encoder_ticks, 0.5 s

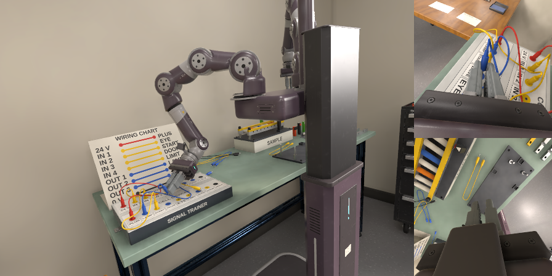R joints 42 14 5 123 0 38 3, 300 -398 1180, 1 0 -100, -70 -71 0, 13. L joints 40 76 24 107 60 -73 -153, 157 509 913, -30 83 -48, 94 34 0, 11. Torso joints 876. Base. Camera -532 777 1240, 82 -54 -22, -57 -82 -12
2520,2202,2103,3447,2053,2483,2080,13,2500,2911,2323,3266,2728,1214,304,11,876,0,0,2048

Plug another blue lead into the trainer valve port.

2520,2203,2104,3447,2053,2482,2080,13,2497,2748,2350,3407,2677,1262,447,0,876,0,0,2048
